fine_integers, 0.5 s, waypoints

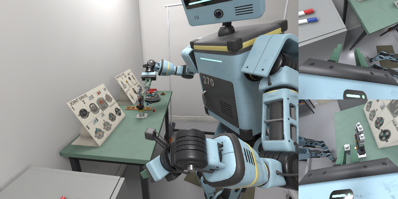R 328 -490 1024, 35 68 -64, 89 -46 0, 14. L 517 300 973, 32 -63 -71, -89 -45 0, 41. Base. Camera 604 722 1354, -22 -92 -33, -97 25 -7
32800,-49034,102384,-21426,-13019,-10023,1423,51692,29963,97313,22043,-13511,9038,4078,0,0,0

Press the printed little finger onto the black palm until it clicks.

37442,-50446,100707,-21351,-13101,-9988,23,51690,29966,97307,22044,-13510,9036,4078,-4,-5,-1
